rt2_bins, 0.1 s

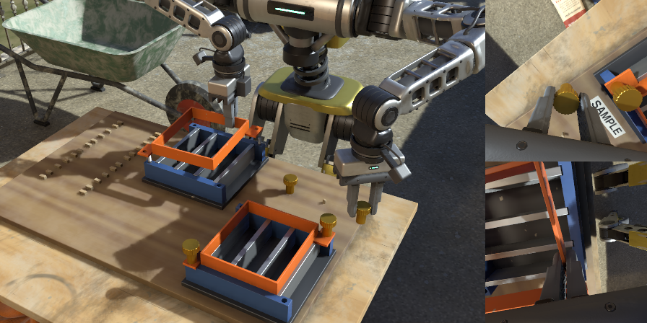R 342 -36 118, -1 0 -100, -100 -3 1, 4. L 492 322 106, 1 0 -100, 62 -79 0, 29. Base. Camera 1321 525 781, -72 -39 -57, -47 88 -1

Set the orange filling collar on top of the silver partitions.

0 125 129 125 127 127 125 255 128 128 128 128 128 128 255 128 128 128
